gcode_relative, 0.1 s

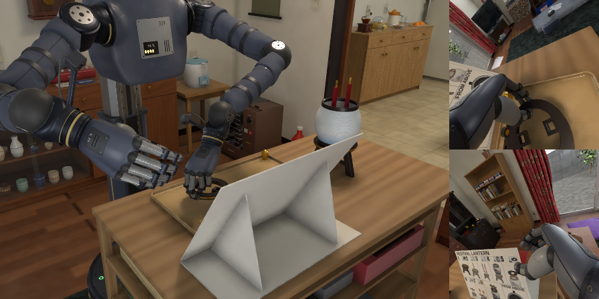R 655 -381 326, 18 86 -48, 98 -20 1, 34, tips 15 23 125, 21 71 125, 4 71 125, -12 72 122, -28 74 109. L 439 -128 57, 0 0 -100, -28 96 0, 12, tips 15 -31 125, 24 -57 126, 6 -58 125, -10 -40 59, -21 -40 53. Base. Camera 1157 -755 618, -64 65 -41, 71 70 1

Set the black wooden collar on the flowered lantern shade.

T1 G91 G1 X0.0 Y0.0 Z0.0 A0.0 B0.0 C0.0 S34.1
T2 G91 G1 X-0.1 Y0.0 Z13.1 A0.0 B0.0 C1.0 S0.6
